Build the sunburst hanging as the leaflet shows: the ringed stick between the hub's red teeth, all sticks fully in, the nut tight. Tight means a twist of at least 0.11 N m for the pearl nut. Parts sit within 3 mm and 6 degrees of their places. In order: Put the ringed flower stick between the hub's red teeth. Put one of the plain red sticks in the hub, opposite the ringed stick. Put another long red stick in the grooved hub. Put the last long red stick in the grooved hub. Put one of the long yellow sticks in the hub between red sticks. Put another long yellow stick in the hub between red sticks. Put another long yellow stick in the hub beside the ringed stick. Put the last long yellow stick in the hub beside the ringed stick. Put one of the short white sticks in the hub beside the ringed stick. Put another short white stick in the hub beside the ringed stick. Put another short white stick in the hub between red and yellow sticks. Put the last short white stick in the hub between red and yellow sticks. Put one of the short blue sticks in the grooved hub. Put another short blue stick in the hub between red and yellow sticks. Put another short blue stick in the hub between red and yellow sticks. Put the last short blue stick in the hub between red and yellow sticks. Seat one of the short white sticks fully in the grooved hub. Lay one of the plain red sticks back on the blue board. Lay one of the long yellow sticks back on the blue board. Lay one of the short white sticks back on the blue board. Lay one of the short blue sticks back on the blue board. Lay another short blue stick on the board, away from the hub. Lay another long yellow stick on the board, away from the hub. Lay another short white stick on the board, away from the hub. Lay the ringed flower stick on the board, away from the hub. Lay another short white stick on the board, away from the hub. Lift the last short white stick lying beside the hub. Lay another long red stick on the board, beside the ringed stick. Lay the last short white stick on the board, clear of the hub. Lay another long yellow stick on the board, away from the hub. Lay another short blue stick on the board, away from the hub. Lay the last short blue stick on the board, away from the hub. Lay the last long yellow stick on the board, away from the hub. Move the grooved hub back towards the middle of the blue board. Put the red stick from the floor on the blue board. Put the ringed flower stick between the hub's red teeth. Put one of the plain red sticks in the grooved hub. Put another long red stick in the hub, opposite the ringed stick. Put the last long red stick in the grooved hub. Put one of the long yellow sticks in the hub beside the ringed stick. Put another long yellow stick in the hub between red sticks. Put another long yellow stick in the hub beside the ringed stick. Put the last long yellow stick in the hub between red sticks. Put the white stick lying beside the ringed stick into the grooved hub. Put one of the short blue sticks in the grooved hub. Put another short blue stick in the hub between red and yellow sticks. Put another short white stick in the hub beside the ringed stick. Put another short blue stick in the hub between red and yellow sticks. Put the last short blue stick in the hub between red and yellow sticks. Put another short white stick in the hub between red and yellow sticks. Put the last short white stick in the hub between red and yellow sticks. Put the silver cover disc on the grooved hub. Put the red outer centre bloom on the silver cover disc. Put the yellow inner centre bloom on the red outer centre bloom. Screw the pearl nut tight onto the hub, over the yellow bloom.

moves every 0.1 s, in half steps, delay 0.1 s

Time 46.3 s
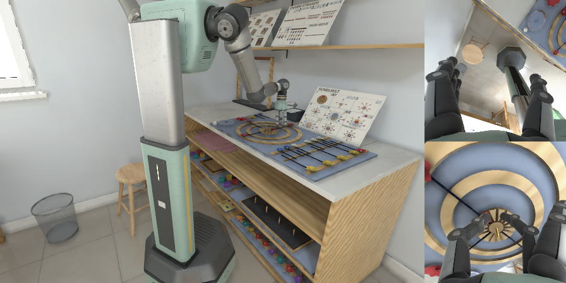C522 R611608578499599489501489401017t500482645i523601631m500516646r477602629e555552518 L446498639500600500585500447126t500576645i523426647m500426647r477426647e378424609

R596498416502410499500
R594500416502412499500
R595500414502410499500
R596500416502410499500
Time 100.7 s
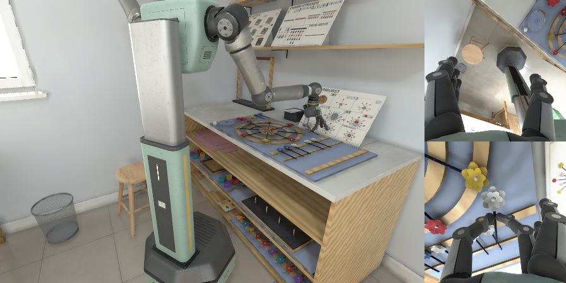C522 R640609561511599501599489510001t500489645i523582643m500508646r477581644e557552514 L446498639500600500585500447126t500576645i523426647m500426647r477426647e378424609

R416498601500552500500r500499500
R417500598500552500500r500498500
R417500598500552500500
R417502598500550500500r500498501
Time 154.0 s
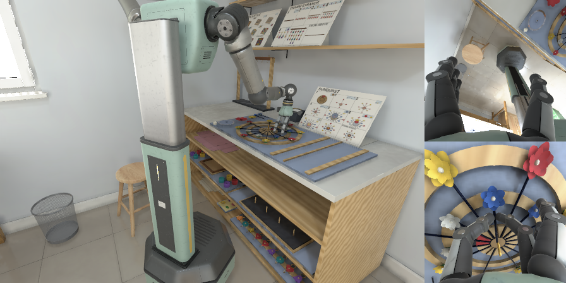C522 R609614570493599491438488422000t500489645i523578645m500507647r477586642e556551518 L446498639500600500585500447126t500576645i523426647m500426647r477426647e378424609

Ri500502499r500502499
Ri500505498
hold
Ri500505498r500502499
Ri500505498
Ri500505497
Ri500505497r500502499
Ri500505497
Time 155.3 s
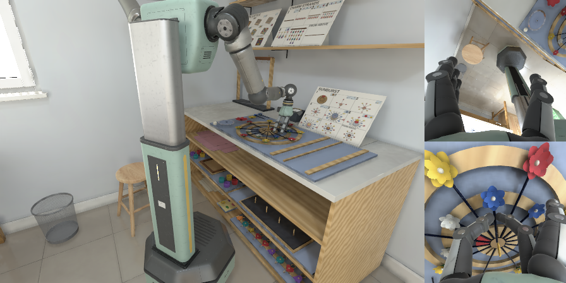C522 R609615570493599491438488422000t500489645i523591638m500507647r477590639e555552519 L446498639500600500585500447126t500576645i523426647m500426647r477426647e378424609

R496514497
R501510497
R498506501
R496502502
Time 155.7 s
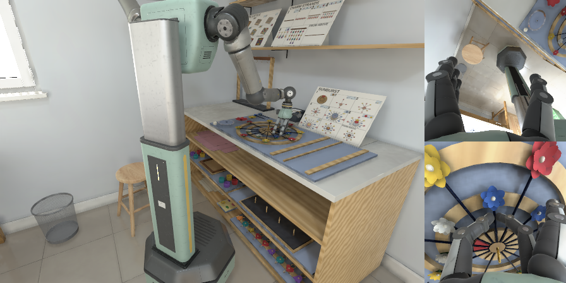C522 R608618570493599491438488422000t500489645i523591638m500507647r477590639e553552520 L446498639500600500585500447126t500576645i523426647m500426647r477426647e378424609

R494500501
R496498500
hold
hold
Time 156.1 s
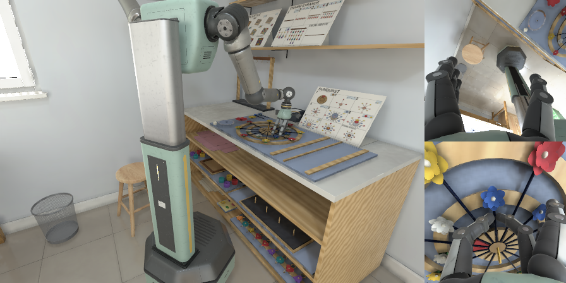C522 R607618571493599491438488422000t500489645i523591638m500507647r477590639e552552521 L446498639500600500585500447126t500576645i523426647m500426647r477426647e378424609

hold
Rt500503499i500502499m500495498r500501499
Rt500499500i500501500m500499500r500501500
Ri500499500m500501500
Rt500499500
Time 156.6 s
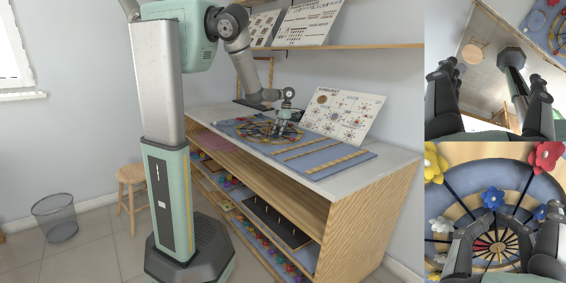C522 R607618571493599491438488422002t500488645i523593637m500508647r477591638e552552521 L446498639500600500585500447126t500576645i523426647m500426647r477426647e378424609

Rt500499500m500501500r500499501
Rt500499500i500499500m500501500
Rt500495500i500499500m500505500r500501499
Rt500493500i500509493m500507500r500506495
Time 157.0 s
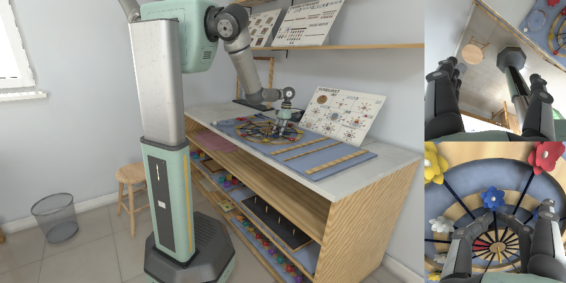C522 R607618571493599491438488422006t500487645i523584643m500510647r477590639e552552521 L446498639500600500585500447126t500576645i523426647m500426647r477426647e378424609

Rt500495500r500509493
Ri500517488r500509493
Ri500515488r500508494
Ri500512491r500505496
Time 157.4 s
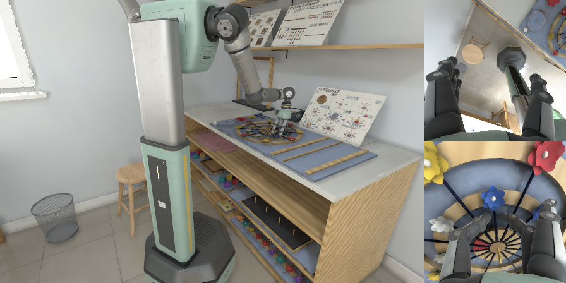C522 R607618571493599491438488422016t500482645i523595635m500516647r477599632e552552521 L446498639500600500585500447126t500576645i523426647m500426647r477426647e378424609

R499490498i500507494
R501476497r500501499
R501460497
R501448497501496502500i500501499e528498468
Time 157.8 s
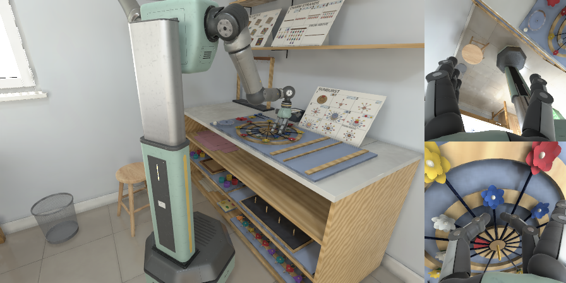C522 R607615571493599491438488422017t500482645i523602630m500516647r477602630e556552517 L446498639500600500585500447126t500576645i523426647m500426647r477426647e378424609

R501444493501490502500e527498464
R503450487500482500500r500502498e521498467
R503462483500472500500e508502471
R503480479501464502500e496508475
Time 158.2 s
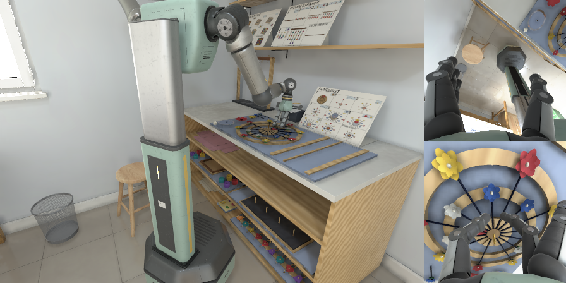C522 R608604569494599490447488416017t500482645i523602629m500516647r477601631e560552509 L446498639500600500585500447126t500576645i523426647m500426647r477426647e378424609

R504490473503454501500
R504496469501442502500
R506498463500432500500
R507500456502422499500
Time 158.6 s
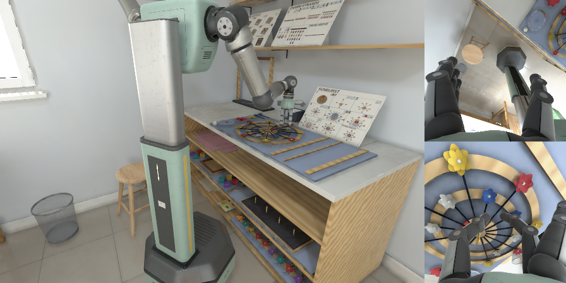C522 R609602562498599488490488401017t500482645i523602629m500516647r477601631e558555502 L446498639500600500585500447126t500576645i523426647m500426647r477426647e378424609

R509500451503414501500
R508500449501410502500
R508500449500410500500
R509498451502410499500
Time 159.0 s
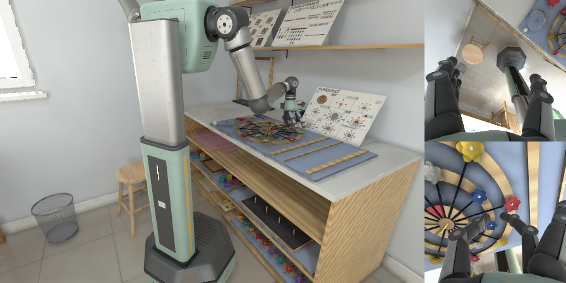C522 R611602553504599490546489412017t500482645i523602629m500516647r477601631e551558492 L446498639500600500585500447126t500576645i523426647m500426647r477426647e378424609

R508498449502408499500
R508500449500410500500
R508500449500410500500
R510500448500408500500
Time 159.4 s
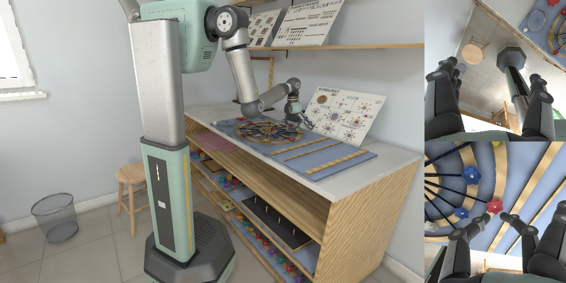C522 R613602543510599496592489461017t500482645i523602629m500516647r477601631e539562487 L446498639500600500585500447126t500576645i523426647m500426647r477426647e378424609

R510500448500408500500
R509498451502408499500
R509498451500408500500
R509500451500410500500
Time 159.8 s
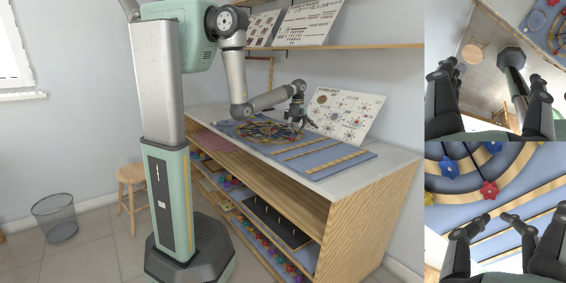C522 R615602532510599504595489530017t500482645i523602629m500516647r477601631e528564493 L446498639500600500585500447126t500576645i523426647m500426647r477426647e378424609

R511500450500410500500
R511500450500410500500
R509498451500408500500
R509498451500410500500
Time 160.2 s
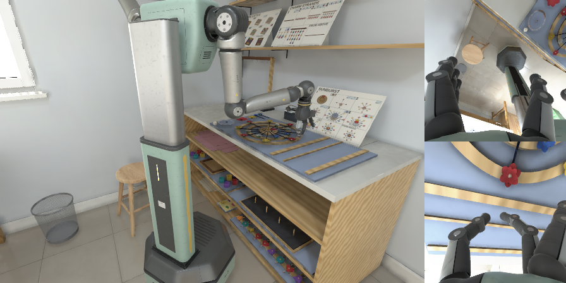C522 R618602521506599510554489583017t500482645i523602629m500516647r477601631e527563503 L446498639500600500585500447126t500576645i523426647m500426647r477426647e378424609

R511500454500416500500
R509500460501426502500
R506498463500436500500
R506498468500444500500
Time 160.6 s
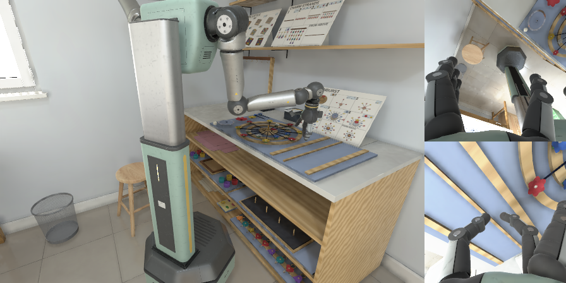C522 R619602512499599512497488599017t500482645i523602629m500516647r477601631e532561509 L446498639500600500585500447126t500576645i523426647m500426647r477426647e378424609

R505498475500456500500
R504498482500468500500
R503498487500478500500
R500498491500486500500
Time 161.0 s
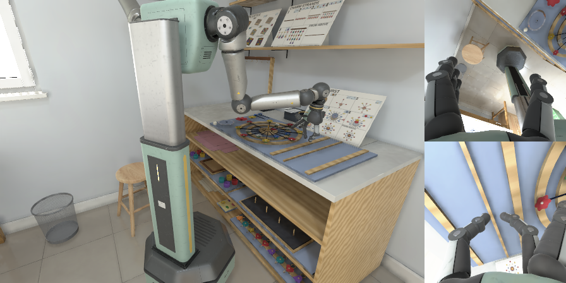C522 R620602507496599511465488593017t500482645i523602629m500516647r477601631e536560510 L446498639500600500585500447126t500576645i523426647m500426647r477426647e378424609

R499500494500494500500
hold
hold
hold
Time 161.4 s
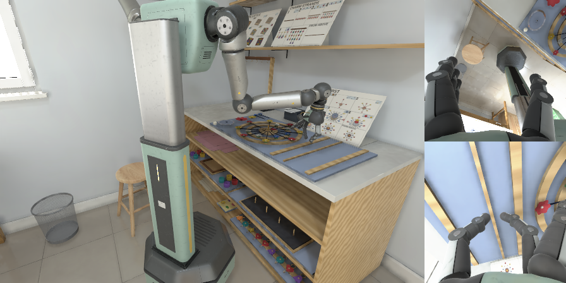C522 R620602507495599511463488592017t500482645i523602629m500516647r477601631e536560510 L446498639500600500585500447126t500576645i523426647m500426647r477426647e378424609

hold
hold
hold
R497500499
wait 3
B500500503
B502501510
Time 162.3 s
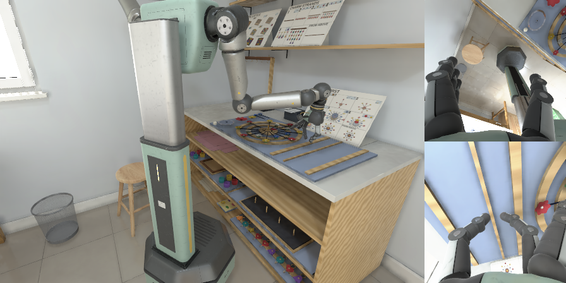C522 R620603507495599511463488592017t500482645i523602629m500516647r477601631e536560510 L446498639500600500585500447126t500576645i523426647m500426647r477426647e378424609

R499498498 B504502521
B506503532
B508504542
B511506551
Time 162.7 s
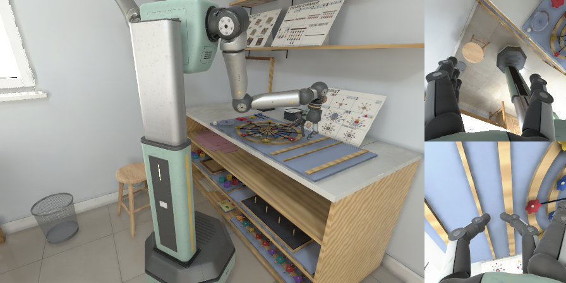C522 R620603524494599511455488588017t500482645i523602629m500516647r477601631e536560520 L434498640500600501589500455126t500576645i523426647m500426647r477426647e369424604

B512507559
B513507565
B513507572
B514508576
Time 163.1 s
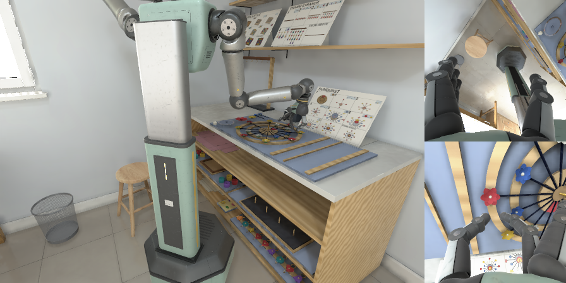C522 R615603557493599509440488579017t500482645i523602629m500516647r477601631e532560541 L412498639500600500596500471126t500576645i523426647m500426647r477426647e352424590

B515508577
B515509578
B515509577
B514508574
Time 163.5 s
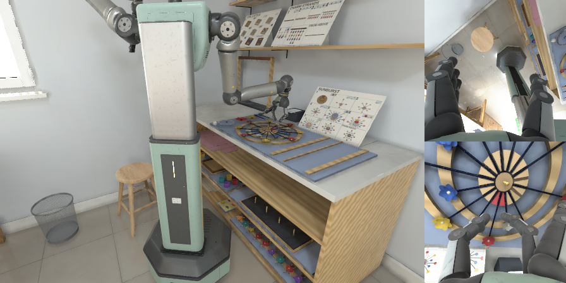C522 R596603604490599507422488561017t500482645i523602629m500516647r477601631e522560564 L379498630500600500600500497126t500576645i523426647m500426647r477426647e335424570

B513507571
B512507566
B511506557
B510505549
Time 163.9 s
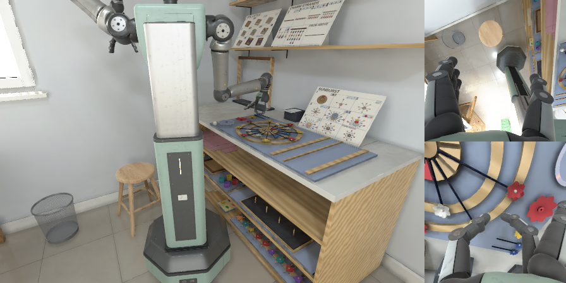C522 R577602632490599505412488546017t500482645i523602629m500516647r477601631e510560582 L358498619500600500599500515126t500576645i523426647m500426647r477426647e326424550

B508504540
B506503530
B504502519
B502501508
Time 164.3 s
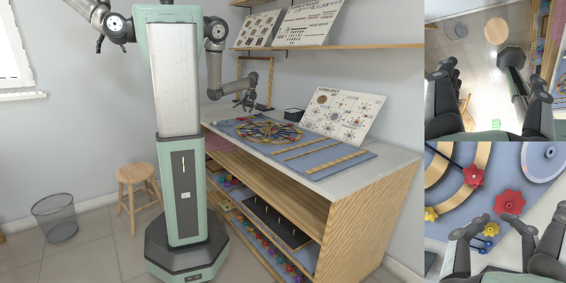C522 R562602649489599504407488536017t500482645i523602629m500516647r477601631e502560589 L347499611500600500597500526126t500576645i523426647m500426647r477426647e322424540

hold
hold
R512500509t500498500m500502500
R525500524501500498500t500494500m500506500
